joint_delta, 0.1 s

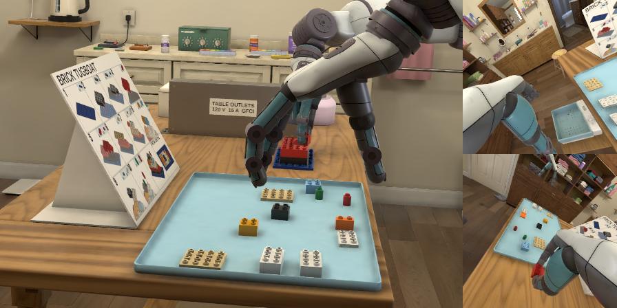R joints 137 59 -101 100 125 -61 -52, 724 -223 102, 0 2 -100, 11 99 2, 13, tips 21 35 153, 24 80 154, 9 56 78. L joints 104 98 -50 123 76 -78 46, 582 543 216, 0 0 -100, -94 -33 0, 119, tips 22 14 152, 30 -130 154, 6 -130 154. Torso joints 282. Base. Camera 458 1436 438, 24 -94 -23, -97 -26 4

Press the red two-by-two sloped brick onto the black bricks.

R523557475519430560643487t503524493i504477493m500500500 L500499500500500499500500 T499 B500500500
